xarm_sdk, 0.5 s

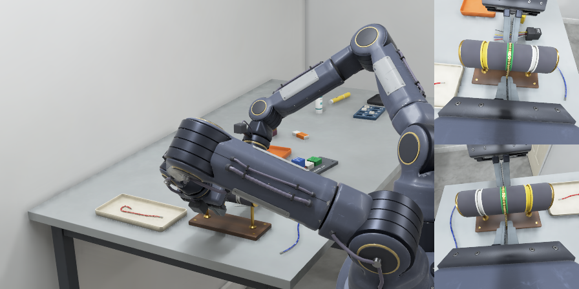R 512 -194 914, 6 67 -74, 100 -10 0, 4. L 521 -107 913, -6 -66 -75, -100 10 0, 2. Base. Camera -175 1271 1654, 42 -84 -35, -90 -44 -4
right.set_servo_cartesian([512.2, -194.3, 913.8, -179.9, -41.9, 84.3])
right.set_gripper_position(29)
left.set_servo_cartesian([521.3, -107.2, 912.8, -179.8, -41.7, -95.7])
left.set_gripper_position(14)
base.move(0.0, 0.0, 0.0)

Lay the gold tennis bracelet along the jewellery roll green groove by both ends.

right.set_servo_cartesian([512.6, -194.7, 914.0, -180.0, -41.7, 84.4])
right.set_gripper_position(187)
left.set_servo_cartesian([521.2, -107.2, 912.9, -179.7, -41.7, -95.7])
left.set_gripper_position(196)
base.move(0.1, -0.2, 0.0)
